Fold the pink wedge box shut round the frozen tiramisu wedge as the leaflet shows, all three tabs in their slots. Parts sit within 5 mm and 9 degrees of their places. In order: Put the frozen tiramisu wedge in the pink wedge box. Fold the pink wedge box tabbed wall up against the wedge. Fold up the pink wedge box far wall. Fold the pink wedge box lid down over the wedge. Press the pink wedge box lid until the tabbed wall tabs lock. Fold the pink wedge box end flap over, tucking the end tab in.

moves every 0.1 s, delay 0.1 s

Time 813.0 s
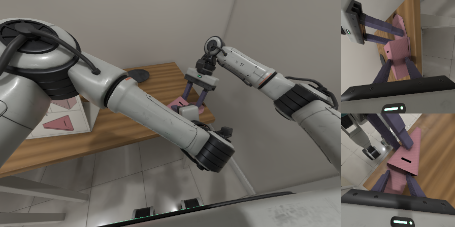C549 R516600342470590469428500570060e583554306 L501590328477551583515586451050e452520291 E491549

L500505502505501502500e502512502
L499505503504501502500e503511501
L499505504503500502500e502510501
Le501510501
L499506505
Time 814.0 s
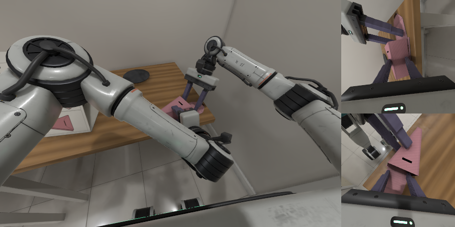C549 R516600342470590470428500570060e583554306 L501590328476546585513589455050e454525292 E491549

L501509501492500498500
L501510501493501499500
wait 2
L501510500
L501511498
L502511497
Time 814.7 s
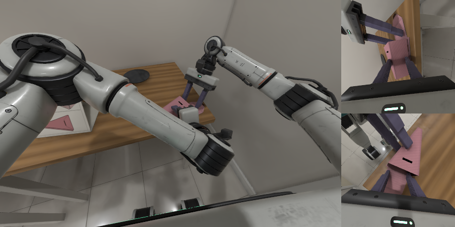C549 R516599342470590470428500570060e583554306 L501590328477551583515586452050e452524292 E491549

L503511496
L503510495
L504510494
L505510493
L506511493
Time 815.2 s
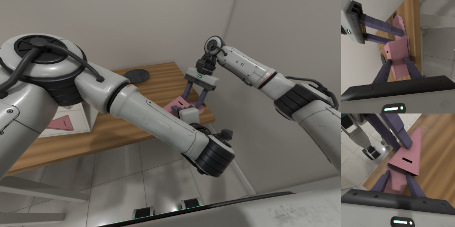C549 R516599342470590469428500570060e583554306 L501590328477550583515586452051e452524292 E491549

L506511493
L506511493
hold
L506511494
hold
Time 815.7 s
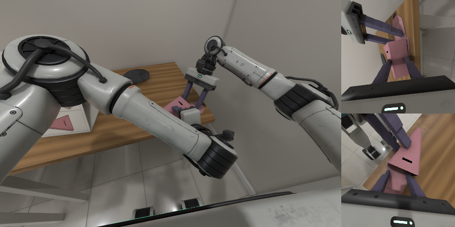C549 R516599342470590469428500570060e583554306 L502590327476550583515587452051e453525292 E491549

hold
L503511496
L501511498
L500511499
R500511500 L500511500
R500506500
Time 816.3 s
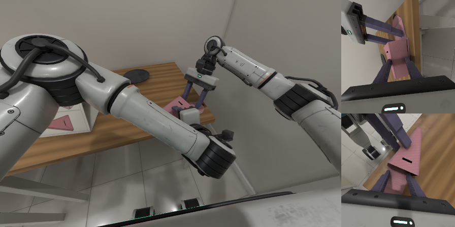C549 R516599342470590469428500570060e583554306 L502590327477550583515586452051e452524292 E491549

R500500501 L500511500
R503498503
R506496506
R507496509
R507496509
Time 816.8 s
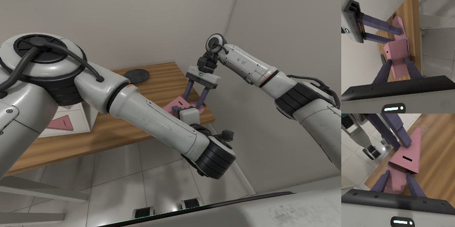C549 R518598344470590470429500570060e583553306 L501590327477550583515586452051e452524292 E491549

R503490507498500498500e493486505
R498482505496500496500e485477509
R495473506495500494500e477468511
R495468506494500493500e470465511
R491470501494499494500e470466507 Le497503501
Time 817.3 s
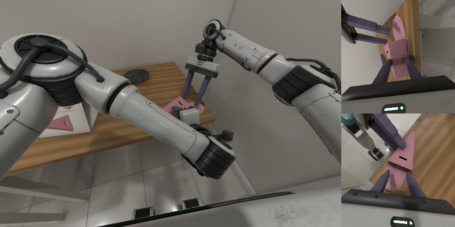C549 R518588347476590464429509570060e577543309 L501590327477550583515586452051e452524292 E491549

R487477495495499495500e477472503
R483488488498500497500e490481502
R481499483e504493499
R486507486e506501500
R493510493
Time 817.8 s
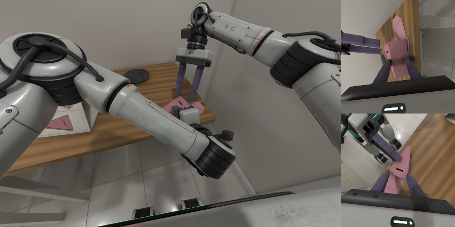C549 R510580341482589459429517569060e568531311 L501590327477550583515586452051e452524292 E491549

R497511498499500500500
R499510501
R500509501
R500511501 L501510499
L501506500
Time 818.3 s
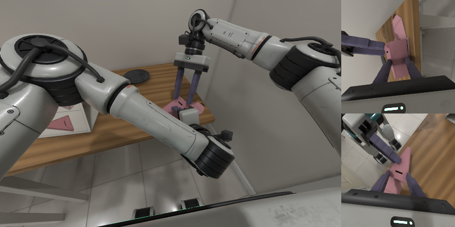C549 R508583340481589459429516569060e569532311 L501591327477550583515586452051e452524292 E491549

R501511500 L502502500
R502511499 L502502501495501500500
R503511498 L502502502495501499500
R503511497 L501503503495500499500
R504511496 L500503503495500499500
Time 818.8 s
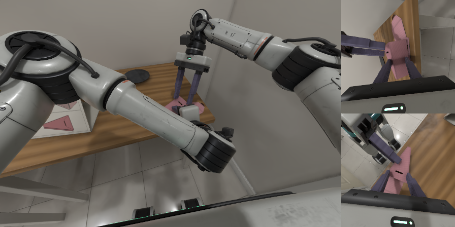C549 R509583340480589460429515569060e571533311 L502590327478554581515584448049e451523292 E491549

R506511495
R506510494 L499503503496500499500
R507510494 L499503503496500499500
L499503503496500499500
R506510495 L499503503
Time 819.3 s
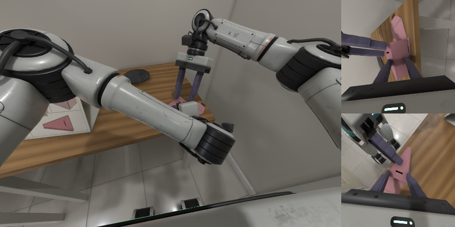C549 R509583339479590461429513569061e573533310 L502590328479559578516581444049e448523292 E491549

hold
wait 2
L499502501
L499500501
L499499501500500501500
L499499501
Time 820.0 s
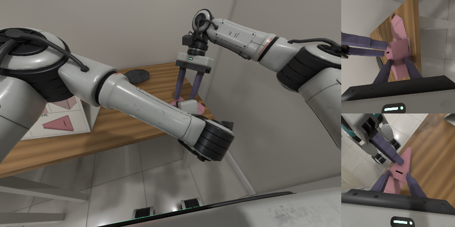C549 R510583339479590461429514569060e573533310 L501590328479560577516580442049e447522292 E491549

R504511496 L500498502
R504511496 L500498501
L500499501
hold
R504511497
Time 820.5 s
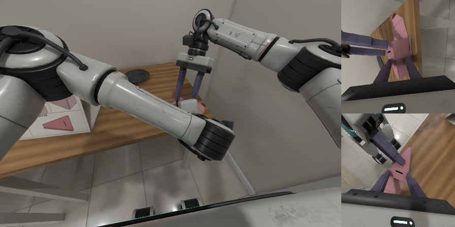C549 R510583338479590461429514569060e574533310 L501589328479560577516580443049e447522292 E491549

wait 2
R504511496 L500502501
R505511496 L500503501
R505511495 L500503501
L500503502
R505511496 L500502502501500500500
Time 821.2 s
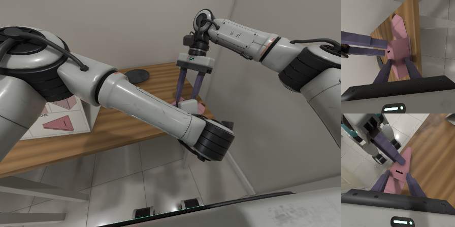C549 R510583338479590461429514569061e575533310 L501589328479560577516580442049e447522292 E491549

R505511496 L500502502
hold
L500502502501499501500
L499502502502499501500
L499503502
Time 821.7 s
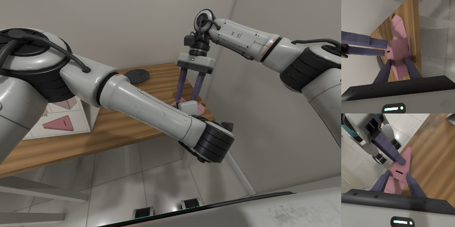C549 R511583338479590461429514569061e575533310 L501590328478559578516581444049e448523292 E491549

L499504503
L499505503
L500506502498500500500
L500507502497500499500
L500508502496500499500
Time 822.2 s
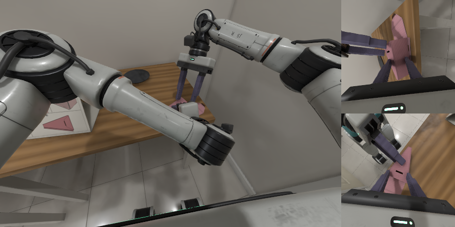C549 R511583338479590461429513569061e575533310 L501590328478558579516582445049e449523292 E491549

L499509502496500500500
L499509502496500500500
hold
hold
R504511497 L499507502
R503511498 L499504502498500501500
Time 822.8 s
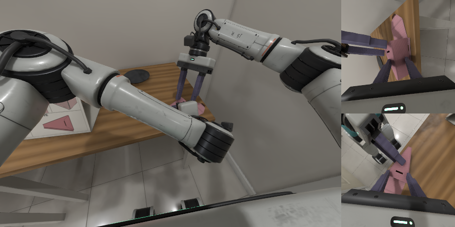C549 R511583338479590461429513569061e575533310 L502590328479559578517581444050e448523293 E491549

R502511498 L499503502499500501500
hold
R502511499 L499502503
L499502504
L499502505498500500500
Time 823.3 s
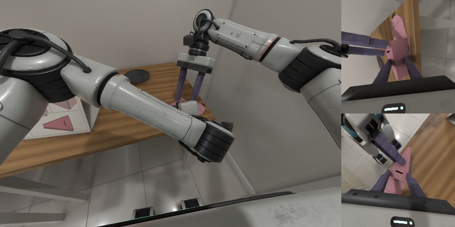C549 R510583338479589460429514569060e574533310 L501590328478559578516581443049e448523292 E491549

L499503506
L499503506499500500500
L499502505499500500500
L498502506
hold
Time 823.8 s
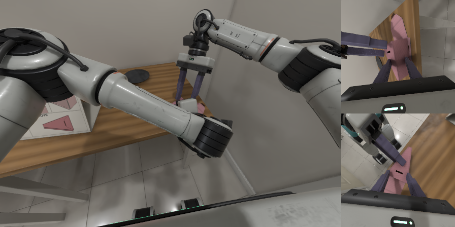C549 R510583338479590460429514569060e574533310 L501590329479561576516579441049e447523293 E491549

L499503505501500500500
L499503504
L499505502502499500500
R503511497 L500506501502499501500
L500507500
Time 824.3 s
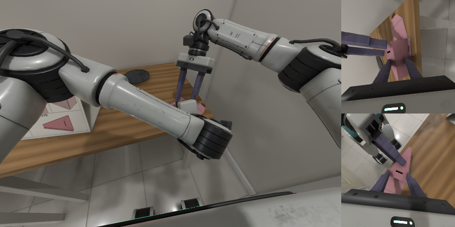C549 R510583338480590461429514569060e574533310 L501590329479559578516580443050e447523293 E491549

R503511497 L500508499499500500500
L500509499
R503511497 L500509499
L500509499
hold
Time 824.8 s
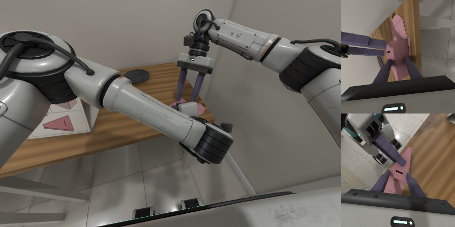C549 R511583338479590461429514569060e575533310 L501591329478558579516582445050e448523292 E491549

hold
R503511497 L500509498
R504511496 L501509497
hold
R504510496 L502509497
R503506497 L502509496
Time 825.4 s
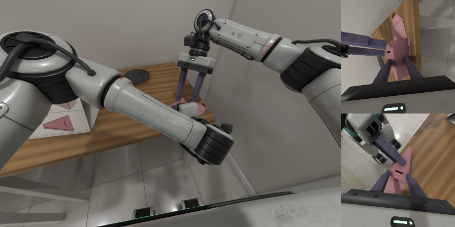C549 R511583338479590461429514569061e576533310 L502591329478557579516582445051e449523292 E491549

R502500499497500497500
R506496501499501496500
R512493505502502496540
R516495508506504495500
R519501510510506493500
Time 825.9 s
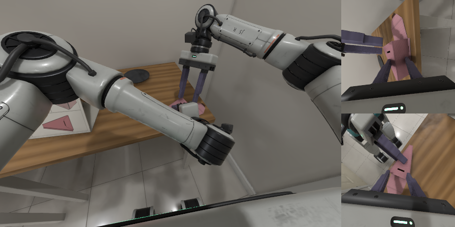C549 R514580339483591463432516571060e576531309 L502590328478557579516582445051e449523292 E491549

R518508510512507493500
R517513510512507493500
R514521509512507493500
R510527507511507493500
R508529505510506494500
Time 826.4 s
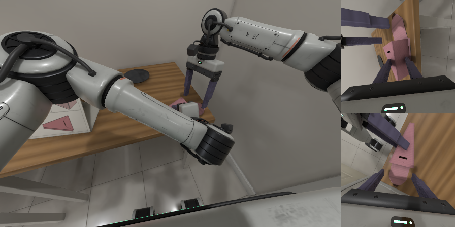C549 R523588344492599487444507582100e585530306 L502591328478557579516582445051e449523292 E491549

R507527505509505495500
R505521504507504496500
R503514502504503497500
R502507501
R501503501
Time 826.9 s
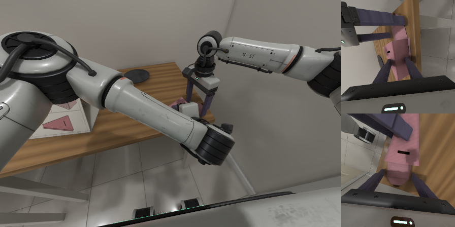C549 R526599345500600500451500587100e589533305 L502591328478557579516582445051e449523292 E491549

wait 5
R500501500
hold
hold
hold
R500505500
R500508500
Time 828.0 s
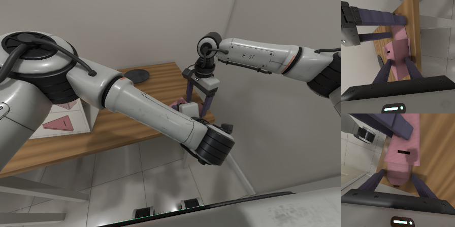C549 R526599345500600500451500587100e589533305 L502591328478557579516582445051e449523292 E491549

R500508501
R500506501
R500505500
R500504500500500500500
hold
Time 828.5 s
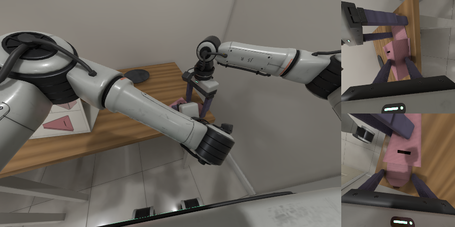C549 R526602346500600500451500587100e589534305 L502591329478557579516582445051e449524292 E491549

R500504500500500500482
hold
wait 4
R501502500
R501499500
R500492499
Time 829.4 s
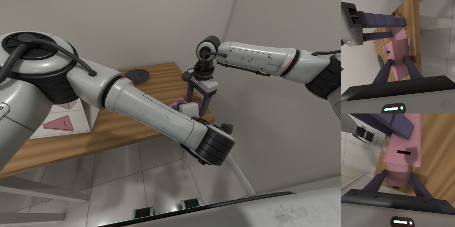C549 R526601346500600500451500587085e589534305 L502591328478557579516582445051e449524292 E491549

R497484498e497489501
R494479497500500500506
R490479495
R489483495
R490488495
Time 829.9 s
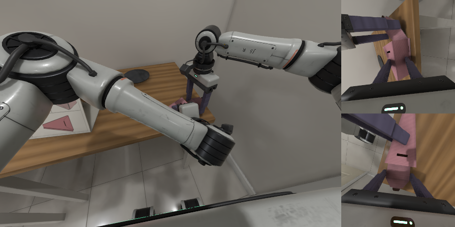C549 R524594344501600500451500587086e587530305 L502591328478557579516582445051e449524292 E491549

R492492496500500501513
hold
R499499500
hold
hold
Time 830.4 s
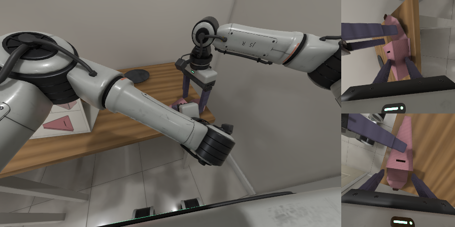C549 R520590342500600500451500587099e586528306 L502591328478557579516582445051e449524292 E491549

hold
hold
hold
R500502501
hold
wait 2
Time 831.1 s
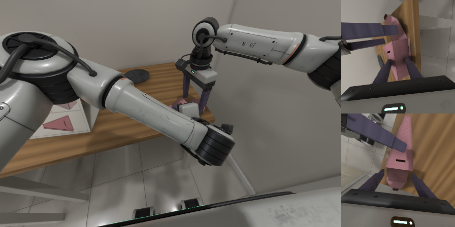C549 R520590342500600500451500587099e586528306 L502591328478557579516582445051e449524292 E491549

R508497504497505501487
R515494508494511502464
R519492510492519502500
R521492510490525503460
R518493509488528503460
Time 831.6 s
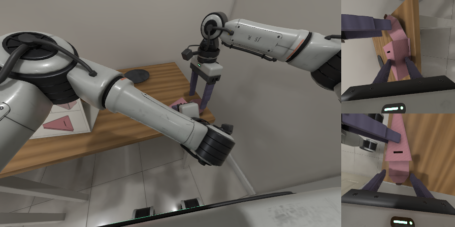C549 R527587345496600491471507595077e587528305 L502591328478557579516582445051e449524292 E491549

R514496506488528503460
R510498505489526503476
R509499505489525503489
R508500504489526503500
R507501505488528503500
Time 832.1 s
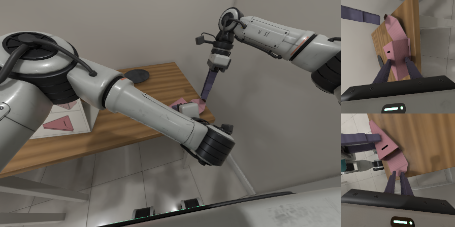C549 R534585349481595475520529594016e589530304 L502591328478557579516582445051e449524292 E491549

R507502506488529503500
R507504505488529503500
R506506505488529503500
R506506506488528504500
R505506506490524503500
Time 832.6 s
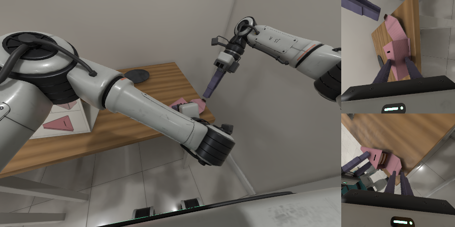C549 R537587351459586470562551560016e593535303 L502591328478557579516582445051e449524292 E491549

R505505505492518502500
R502503503496510501500
hold
R500501500500500500500
R500501500
R499502500
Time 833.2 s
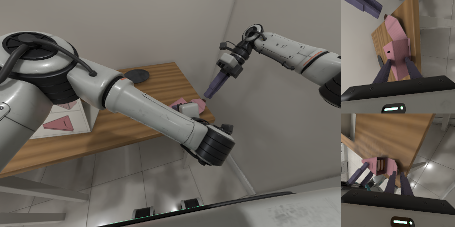C549 R539588353450582472572557540016e597537301 L502591328478557579516582445051e449524292 E491549

R497507499e501500500
R495514498e502501498
R493516496
R492517495501500499500
R492514495502500496500
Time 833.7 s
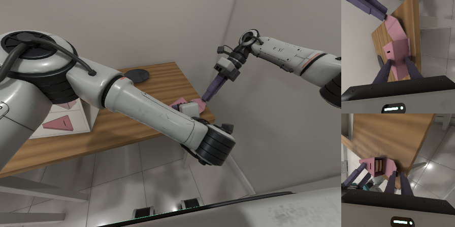C549 R537593351450582472572557540016e597538300 L502590328478557579516582445051e449523292 E491549

R493510496504500493500
R496506499506500489500
R498505500508500486500
R499504500508500485500
R500503501508500485500
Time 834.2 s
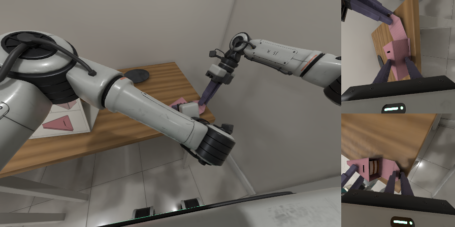C549 R534598350465591480580540545017e598536300 L502590328478557579516582445051e449523292 E491549

R500504501508500485500
R500504501508500485500
R501504501508500485500
R501504501508500485500
R501503501508500485500
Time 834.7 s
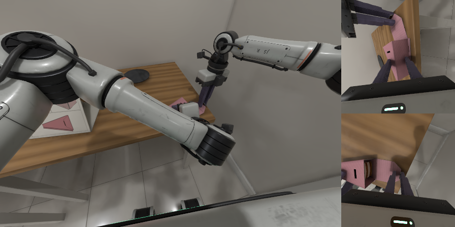C549 R534599350493600496587508548017e594530302 L502590328478557579516582445051e449523292 E491549

R500501500508500485500
R499499500508500485500
R498499500507500486500
R496500498
R493501497499500502500
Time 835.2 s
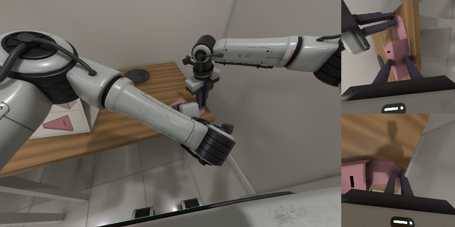C549 R534599350521597512585476547016e585525306 L502590328478557579516582445051e449523292 E491549

R493503496495499509500
R494504497492500513500
R497504499492500514500
R499504500493500513506
R502500501495500509500
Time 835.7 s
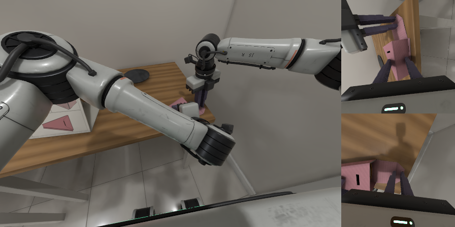C549 R531600349507600503587493549016e589528304 L502590328478557579516582445051e449523292 E491549

R505498503497500505500
R507497504497500506500
R507498504495500509500
R506499504494500511500
R504499503493500513500
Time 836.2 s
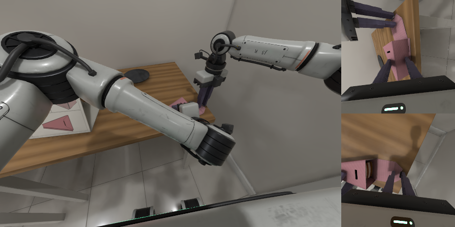C549 R534599350491599495587510548022e595531302 L502590328478557579516582445051e449523292 E491549

R503500502492500514500
R501500501492500513500
R498500500493500511500
R496500498495500509500
R494499497497500506500
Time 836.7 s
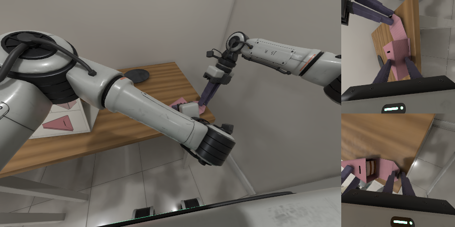C549 R535599350468593481581537545022e598536300 L502590328478557579516582445051e449523292 E491549

R494499497
R495496498
R497492499
R496486498
R493481497e498488501
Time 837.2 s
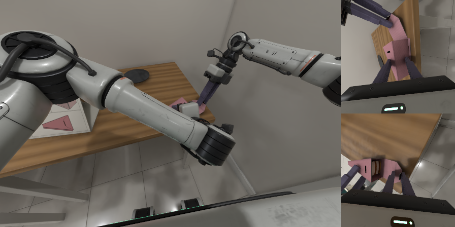C549 R532596349463590479579543544022e598536300 L502590328478557579516582445051e449523292 E491549

R490478495
R488479494
R486481492501500499500
R484483492501500498500
R482486491501500497500
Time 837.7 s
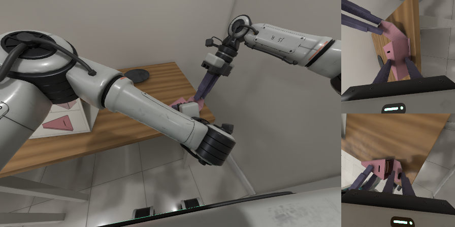C549 R526585346463591480579542544022e597530300 L502590328478557579516582445051e449523292 E491549

R480489490501500497500
R480492489502500497500
R479495489502500497500
R480499489502500495500
R482502491503500494500
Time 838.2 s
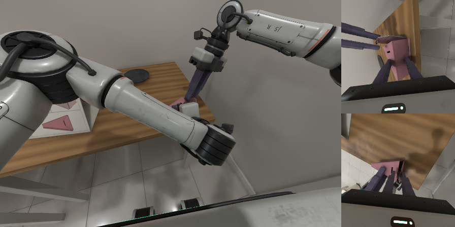C549 R516579340469594483582535546022e593526302 L502590328478557579516582445051e449523292 E491549

R488504494505500491500
R494505497506500490500
R497504499504500493500
R498502500501500497500
hold
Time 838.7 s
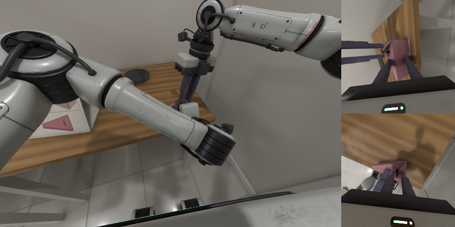C549 R510580337484598492586518547023e586521305 L502590328478557579516582445051e449523292 E491549

hold
R499501500
hold
R499501500500500501490
R500502501501500499500
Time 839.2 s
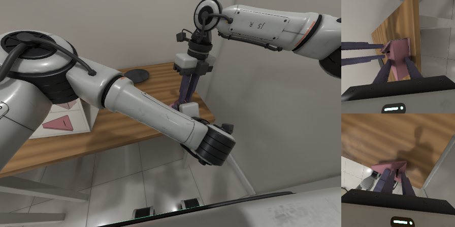C549 R510580337485599492586517547023e585521305 L502590328478557579516582445051e449523292 E491549

R501503501501499497500
R501505501502499497500
R500505500502500497500
R500504500501500497500
R499504500501500497500
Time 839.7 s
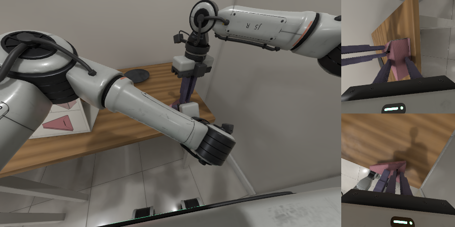C549 R510581337490599495587511548013e583520305 L502590328478557579516582445051e449523292 E491549

R500504500
R500504500
R501504501
hold
R503503502
